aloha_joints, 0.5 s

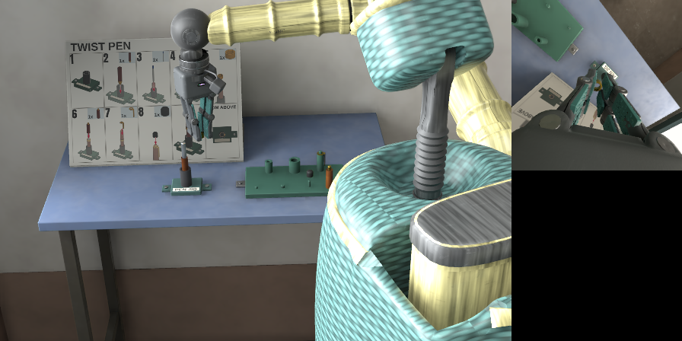R joints 111 15 80 87 111 87 -115, 745 121 158, -1 0 -100, -9 100 0, 13. Torso joints 483. Camera -835 634 1049, 79 -32 -52, -39 -92 -3
[1.930, 0.257, 1.396, 1.523, 1.931, 1.516, -2.004, 0.11, 0.483]

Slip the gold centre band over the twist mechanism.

[1.920, 0.181, 1.393, 1.424, 1.936, 1.514, -1.968, 0.00, 0.483]
